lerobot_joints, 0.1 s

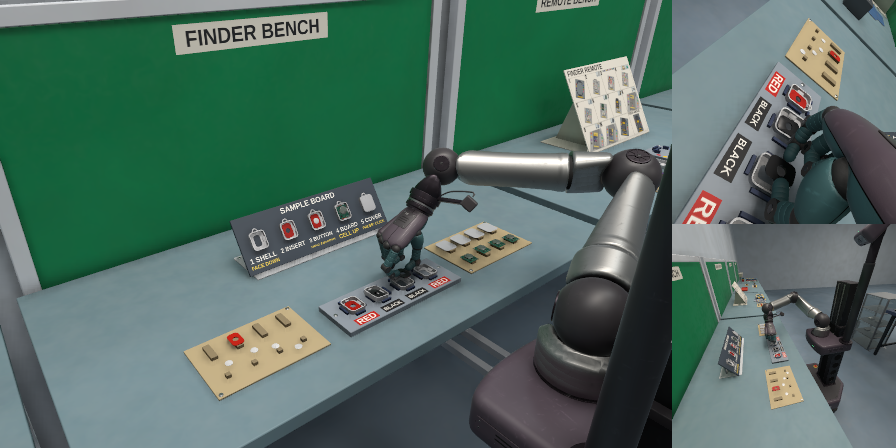R joints 68 72 95 107 -41 66 -57, 440 30 34, 0 0 -100, 0 100 0, 9, tips 17 30 107, 18 63 108, 6 45 63, -10 43 56, -22 42 51. Torso joints 525. Base. Camera -222 682 625, 72 -53 -46, -60 -80 -1
{"j1.pos": 67.8, "j2.pos": 71.9, "j3.pos": 94.5, "j4.pos": 107.3, "j5.pos": -41.2, "j6.pos": 66.1, "j7.pos": -57.1, "grip.pos": 10, "thumb_x.pos": 17.4, "thumb_y.pos": 29.6, "thumb_z.pos": 106.7, "index_x.pos": 18.1, "index_y.pos": 63.3, "index_z.pos": 107.8, "middle_x.pos": 6.3, "middle_y.pos": 44.7, "middle_z.pos": 62.9, "ring_x.pos": -9.9, "ring_y.pos": 42.6, "ring_z.pos": 56.0, "little_x.pos": -21.8, "little_y.pos": 41.6, "little_z.pos": 51.1, "t1.pos": 525.0, "forward.pos": 0.0, "left.pos": 0.0, "turn_left.pos": 0.0}

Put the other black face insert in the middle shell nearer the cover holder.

{"j1.pos": 67.7, "j2.pos": 72.1, "j3.pos": 94.2, "j4.pos": 107.4, "j5.pos": -41.4, "j6.pos": 65.8, "j7.pos": -57.1, "grip.pos": 0, "thumb_x.pos": 16.8, "thumb_y.pos": 33.6, "thumb_z.pos": 104.7, "index_x.pos": 18.8, "index_y.pos": 59.3, "index_z.pos": 105.8, "middle_x.pos": 6.3, "middle_y.pos": 43.9, "middle_z.pos": 63.5, "ring_x.pos": -10.0, "ring_y.pos": 42.8, "ring_z.pos": 55.9, "little_x.pos": -21.4, "little_y.pos": 41.6, "little_z.pos": 51.1, "t1.pos": 525.0, "forward.pos": 0.0, "left.pos": 0.1, "turn_left.pos": 0.0}
